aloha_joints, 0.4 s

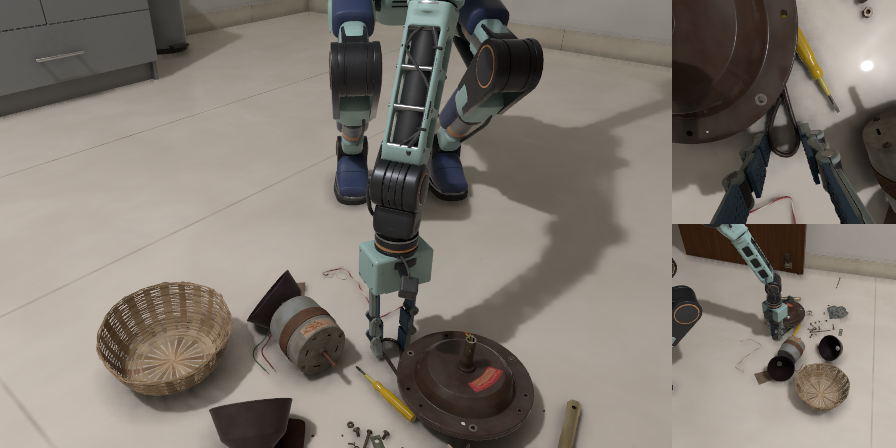R joints 8 114 -14 41 31 26 133, 524 -121 28, 3 1 -100, 30 -95 0, 37. Torso joints 5. Camera 1139 -259 636, -85 7 -53, 8 100 0
[0.131, 1.984, -0.243, 0.720, 0.536, 0.458, 2.323, 0.27, 0.005]

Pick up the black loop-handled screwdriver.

[0.170, 1.917, -0.224, 0.807, 0.534, 0.441, 2.260, 0.19, 0.006]
